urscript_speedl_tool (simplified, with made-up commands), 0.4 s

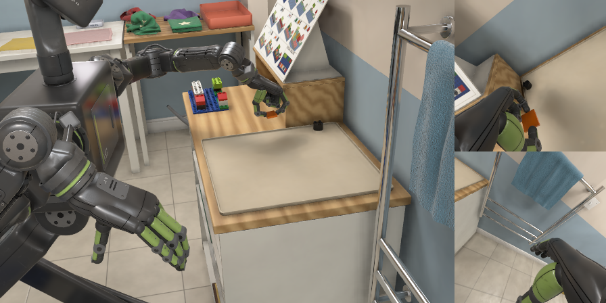R -152 436 535, 0 100 0, 100 0 0, 96, tips 15 -12 123, 21 106 124, 4 106 125, -13 107 122, -28 104 102. L 94 605 1354, 2 100 -9, -96 -1 -28, 15, tips 17 -25 107, 18 -67 108, 6 -44 64, -10 -41 57, -22 -41 52. Base. Camera 679, -3 47 88, 100 6 0

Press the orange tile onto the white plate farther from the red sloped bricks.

right: speedl(in_tool([0.000, -0.001, 0.000, 0.00, 0.00, 0.00]), a=5)
right: rq_move(0)
right: set_thumb([0.000, 0.000, 0.000])
right: set_index([0.000, 0.000, 0.000])
right: set_middle([0.000, 0.000, 0.000])
right: set_ring([0.000, 0.000, 0.000])
right: set_little([0.000, 0.000, 0.000])
left: speedl(in_tool([-0.169, 0.090, -0.064, -0.02, 0.07, 0.06]), a=5)
left: rq_move(253)
left: set_thumb([0.000, 0.000, 0.000])
left: set_index([0.000, 0.000, 0.000])
left: set_middle([0.000, 0.000, 0.000])
left: set_ring([0.000, 0.000, 0.000])
left: set_little([0.000, 0.000, 0.000])
set_base([0.000, 0.000, 0.000])
